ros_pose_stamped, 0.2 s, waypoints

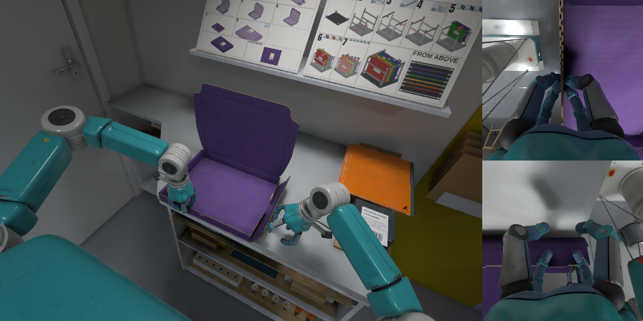R 503 -180 54, -1 42 -91, -72 63 30, 55, tips 0 -34 123, 34 0 123, 0 34 123, -35 0 123. L 442 129 24, 1 1 -100, 69 72 2, 1, tips 0 7 122, 7 0 123, 0 -7 122, -8 0 123. Base. Camera 78 -230 678, 68 31 -67, 46 -89 6
right_pose: {position: {x: 0.5032, y: -0.1803, z: 0.0544}, orientation: {x: -0.381, y: 0.899, z: 0.201, w: 0.078}}
right_gripper: {position: 0.0552}
right_thumb: {thumb_x: 0.0000, thumb_y: -0.0344, thumb_z: 0.1231}
right_index: {index_x: 0.0342, index_y: 0.0000, index_z: 0.1228}
right_middle: {middle_x: 0.0000, middle_y: 0.0341, middle_z: 0.1230}
right_ring: {ring_x: -0.0345, ring_y: 0.0000, ring_z: 0.1233}
left_pose: {position: {x: 0.4418, y: 0.1286, z: 0.0241}, orientation: {x: 0.375, y: 0.927, z: 0.008, w: 0.002}}
left_gripper: {position: 0.0008}
left_thumb: {thumb_x: 0.0000, thumb_y: 0.0074, thumb_z: 0.1222}
left_index: {index_x: 0.0066, index_y: 0.0000, index_z: 0.1228}
left_middle: {middle_x: 0.0000, middle_y: -0.0069, middle_z: 0.1220}
left_ring: {ring_x: -0.0082, ring_y: 0.0000, ring_z: 0.1228}
base: {forward: 0.0000, left: 0.0000, turn_left: 0.000}

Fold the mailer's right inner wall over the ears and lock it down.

right_pose: {position: {x: 0.5033, y: -0.1418, z: 0.0718}, orientation: {x: -0.384, y: 0.906, z: 0.166, w: 0.064}}
right_gripper: {position: 0.0557}
right_thumb: {thumb_x: 0.0000, thumb_y: -0.0345, thumb_z: 0.1231}
right_index: {index_x: 0.0341, index_y: 0.0000, index_z: 0.1227}
right_middle: {middle_x: 0.0000, middle_y: 0.0345, middle_z: 0.1230}
right_ring: {ring_x: -0.0347, ring_y: 0.0000, ring_z: 0.1233}
left_pose: {position: {x: 0.4404, y: 0.1290, z: 0.0206}, orientation: {x: 0.375, y: 0.927, z: 0.005, w: -0.004}}
left_gripper: {position: 0.0000}
left_thumb: {thumb_x: 0.0000, thumb_y: -0.0227, thumb_z: 0.0957}
left_index: {index_x: -0.0347, index_y: 0.0000, index_z: 0.0781}
left_middle: {middle_x: 0.0000, middle_y: 0.0311, middle_z: 0.0820}
left_ring: {ring_x: 0.0324, ring_y: 0.0000, ring_z: 0.0790}
base: {forward: -0.0005, left: 0.0000, turn_left: 0.000}
